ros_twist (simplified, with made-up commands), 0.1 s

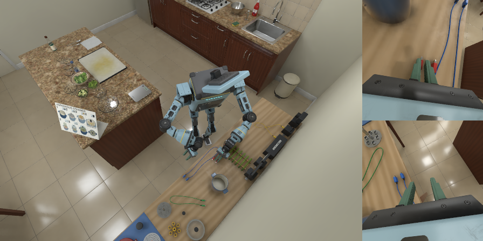R 512 -365 151, 14 -56 -82, -97 -23 -1, 40. L 581 -80 37, 30 -56 -77, -83 -56 8, 10. Base. Camera 1028 -519 1643, -51 12 -85, 26 97 -2

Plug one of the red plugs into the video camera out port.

right_twist: {linear: {x: 0.000, y: 0.000, z: 0.000}, angular: {x: 0.00, y: 0.00, z: 0.00}}
right_gripper: {position: 0.040}
left_twist: {linear: {x: 0.021, y: 0.015, z: -0.009}, angular: {x: 0.14, y: -0.18, z: 0.00}}
left_gripper: {position: 0.010}
cmd_vel: {linear: {x: 0.000, y: 0.000}, angular: {z: 0.00}}
